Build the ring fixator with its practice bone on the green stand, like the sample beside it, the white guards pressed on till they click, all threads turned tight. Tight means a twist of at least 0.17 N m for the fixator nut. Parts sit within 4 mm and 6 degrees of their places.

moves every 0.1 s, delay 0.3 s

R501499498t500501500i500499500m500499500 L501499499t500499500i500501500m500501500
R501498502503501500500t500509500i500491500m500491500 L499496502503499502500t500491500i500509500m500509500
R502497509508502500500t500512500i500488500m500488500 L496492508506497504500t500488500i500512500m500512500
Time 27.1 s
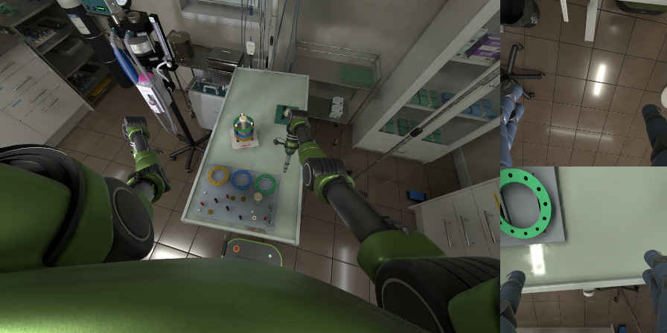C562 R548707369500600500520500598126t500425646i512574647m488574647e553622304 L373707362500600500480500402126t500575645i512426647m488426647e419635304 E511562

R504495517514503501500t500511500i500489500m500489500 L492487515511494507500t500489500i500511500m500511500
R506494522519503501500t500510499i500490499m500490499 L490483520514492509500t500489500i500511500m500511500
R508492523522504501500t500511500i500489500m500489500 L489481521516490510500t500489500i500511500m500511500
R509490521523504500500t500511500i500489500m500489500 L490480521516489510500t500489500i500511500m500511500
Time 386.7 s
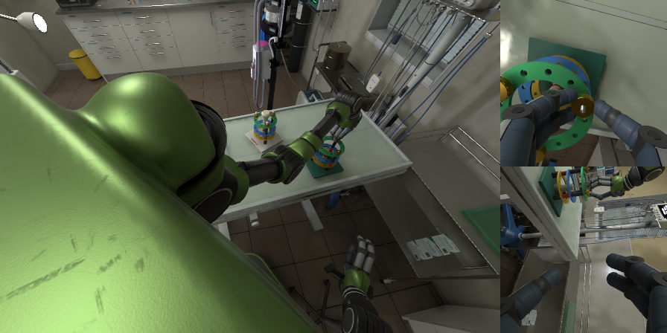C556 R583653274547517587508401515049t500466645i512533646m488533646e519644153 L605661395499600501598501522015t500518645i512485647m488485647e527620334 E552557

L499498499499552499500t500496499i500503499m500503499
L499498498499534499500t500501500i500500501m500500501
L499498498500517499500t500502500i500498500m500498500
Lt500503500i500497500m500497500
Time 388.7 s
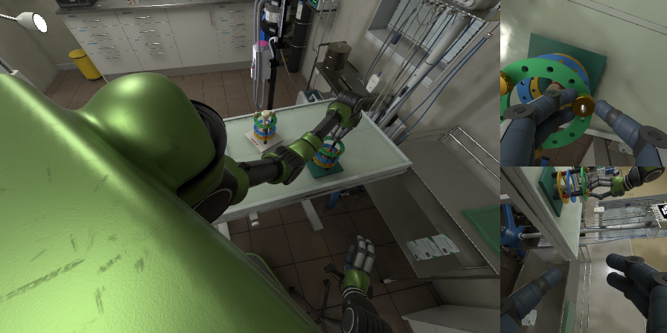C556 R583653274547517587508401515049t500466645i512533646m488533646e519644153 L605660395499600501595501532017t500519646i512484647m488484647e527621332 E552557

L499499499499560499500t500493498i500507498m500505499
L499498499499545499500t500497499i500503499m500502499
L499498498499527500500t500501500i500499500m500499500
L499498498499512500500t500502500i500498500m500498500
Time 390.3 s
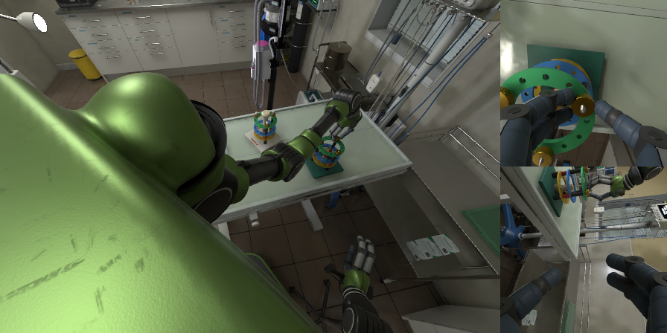C556 R583653274547517587509401515049t500466645i512533646m488533646e519644153 L605660396500600500592500540019t500518646i512483647m488483647e527623331 E552557

L499499499500537500500t500492498i500502499m500502499
L499499499499556500500t500489497i500505498m500504498
L499499500499565500500t500493497
L499499499499566500500t500493497i500506498m500505498
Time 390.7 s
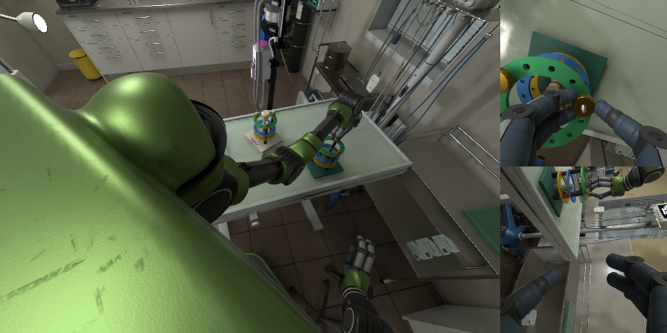C556 R583653274547517587508401515049t500466645i512533646m488533646e519644153 L605660395499600501591500541017t500519646i512484647m488485647e527622331 E552557

L499499499499564499500t500493498m500506498
L499498499499555499500t500495499i500504499m500504499
L499498499499538499500t500499500i500501500m500501500
L499498498499521499500t500501500i500498500m500498500
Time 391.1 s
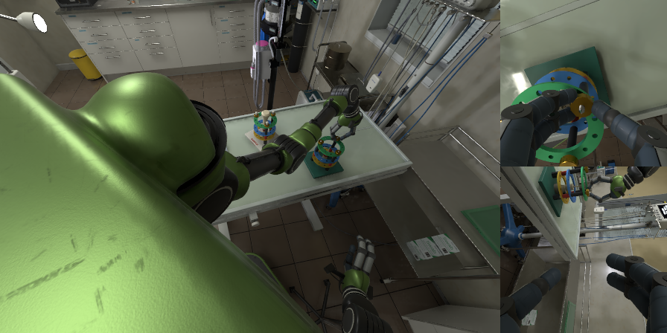C556 R583653273547517587508401515049t500466645i512533646m488533646e519644153 L605661395498600501597502476015t500517645i512485647m488485647e529614338 E552557

Lt500502500i500497500m500497500
Lt500503500i500496500m500496500
Lt500506500i500494500m500493500
Lt500507500i500494500m500493500
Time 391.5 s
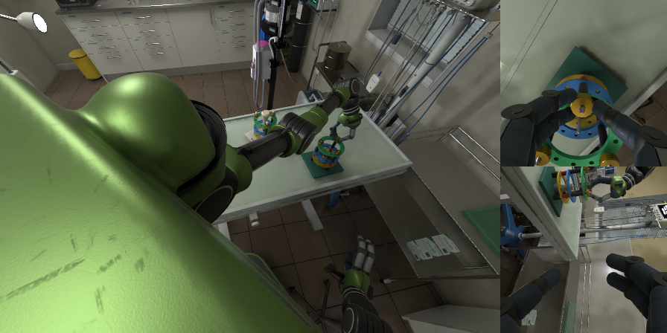C556 R583653273547517587508401515049t500466645i512533646m488533646e519644153 L605661395500600500572501431017t500518646i512484647m488484647e533600345 E552557

Lt500504500m500495500
Lt500502500
L499499499501493500500
L499499499501474500500
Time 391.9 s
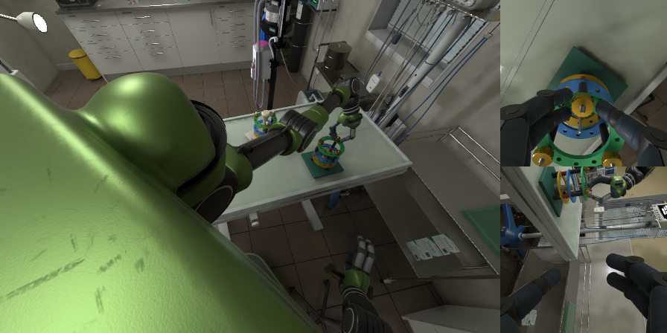C556 R583653273547517587508401515049t500466645i512533646m488533646e519644153 L605660395500600500571500429030t500524646i512478647m488477647e533599345 E552557

L499500499500456500500
L499499498500442500500
L499499498500436500500t500495500i500505500m500505500
L499499498501433500500m500506500
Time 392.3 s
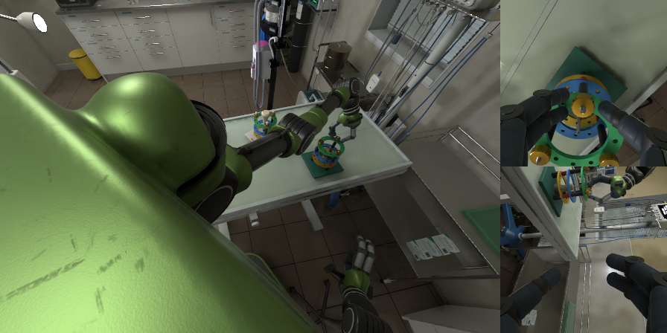C556 R583653273547517587509401515049t500466645i512533646m488533646e519644153 L605660395500600501582501442032t500525646i512476647m488476647e530608341 E552557

L500499499501435499500t500495500i500505500
L501499499501452499500t500495500i500506500m500506500
L501499499501472499500t500494500i500506500m500506500
L500499499500488499500t500494500i500506500m500506500
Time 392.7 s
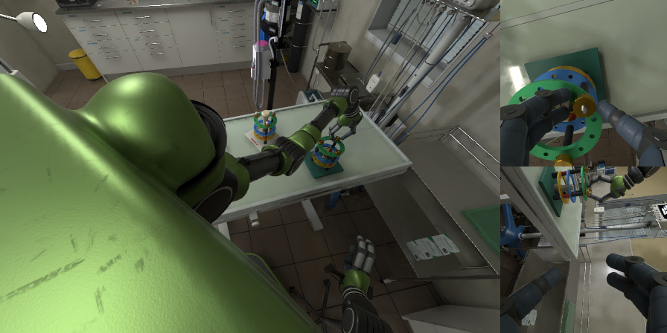C556 R583653273547517587508401515049t500466645i512533646m488533646e519644153 L605660395499600500599501515024t500521646i512480647m488480647e527621332 E552557

L499499499500500500500t500498499i500502499m500502499
L498500499500522500500t500495498i500504498m500504498
L498500499500545501500t500492496i500506497m500506497
L499500499500561500500t500490496i500508497m500507497
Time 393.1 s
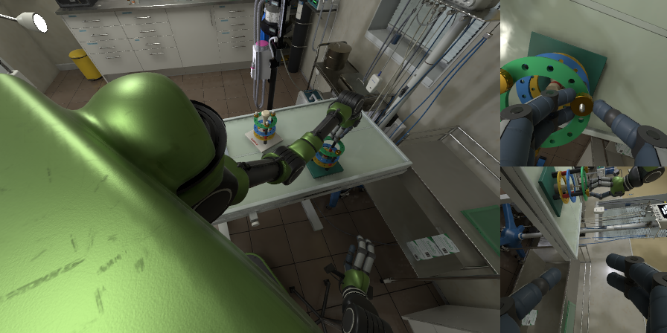C556 R583653274547517587509401515049t500466645i512533646m488533646e519644153 L606660395500600500588500548018t500518647i512483648m488484648e527623330 E552557

L499499499499567500500m500505498
L499498500499565499500
L499498500499562499500t500492498m500504499
L499498498499549499500t500496499i500501500m500503500
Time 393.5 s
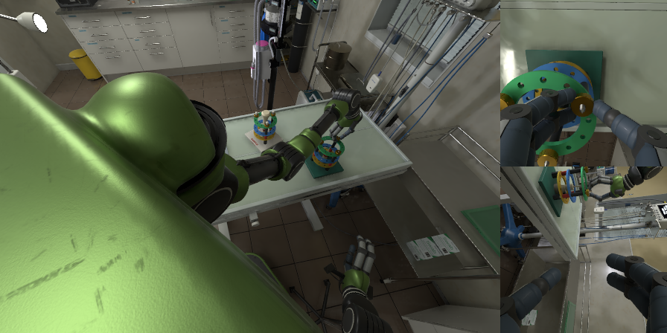C556 R583653274547517587508401515049t500466645i512533646m488533646e519644153 L605661395499600501600501508016t500517645i512483647m488486646e527620334 E552557

L498498497499531500500t500501500i500497501m500501500
L498498498499515500500t500502500i500496501m500499500
Lt500503500i500495500m500498499
L499499499500487500500t500504500i500495500m500496500
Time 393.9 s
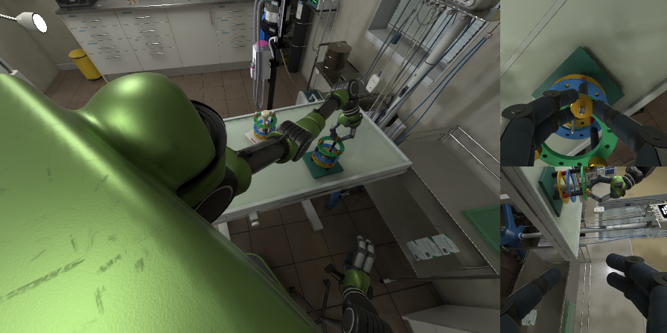C556 R583653273547517587508401515049t500466645i512533646m488533646e519644153 L605661395500600501576501435015t500517645i512485646m488484647e533601344 E552557

L499500499500466500500t500506500i500494500m500493500
L499500498500448500500i500495500
L499499498501439500500m500495500
L500499498501434499500t500495500i500505500m500505500
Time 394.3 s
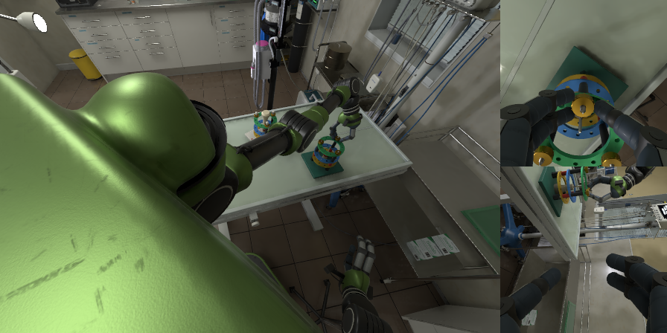C556 R583653273547517587508401515049t500466645i512533646m488533646e519644153 L605660395500600500573501432022t500520646i512481647m488483646e533600344 E552557

L500499499501433499500t500495500i500505500m500505500
L501498499501441499500t500495500i500505500
L500498499501460499500t500495500i500505500m500505500
L500499499501479499500t500499500i500505500m500505500
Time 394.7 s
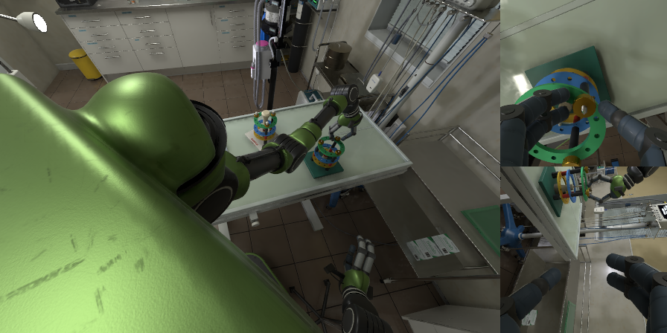C556 R583653273547517587508401515049t500466645i512533646m488533646e519644153 L605661395499600500600501503027t500523646i512478647m488479647e527620333 E552557

Lt500501500i500505500m500505500
L499499499500508500500t500498499i500501499m500501499
L499500499499532501500t500493498i500502499m500502499
L499500499499553501500t500489496i500504498m500503498
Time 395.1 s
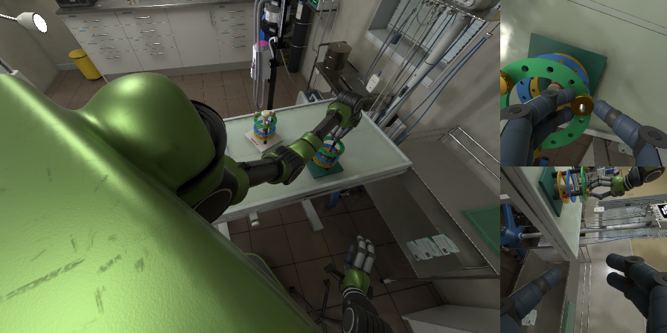C556 R583653274547517587509401515049t500466645i512533646m488533646e519644153 L605660395500600501588500547019t500519646i512483647m488483647e527623330 E552557

L499499500500564500500t500489496i500506498m500505498
L499499499500566499500t500491497
L499498499499564499500t500493498i500507498
L499498499499558499500t500495499i500505499m500504499
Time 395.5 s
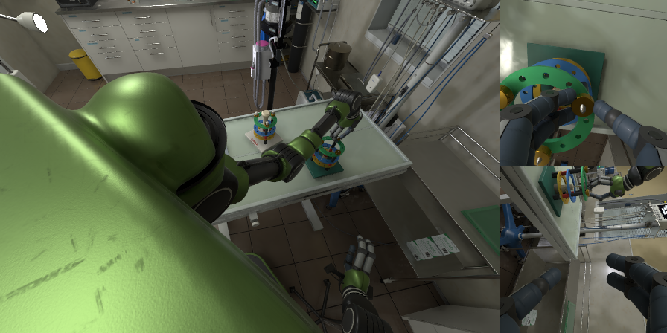C556 R583653274547517587509401515049t500466645i512533646m488533646e519644153 L605661395498600500599502510016t500517645i512484647m488485646e528618335 E552557

L499498499499542499500t500499500i500501500m500501500
L499498498499524499500t500501500i500499500m500499500
L499498498499510500500t500502500i500497500m500497500
L499498498500499500500t500503500i500496500m500496500
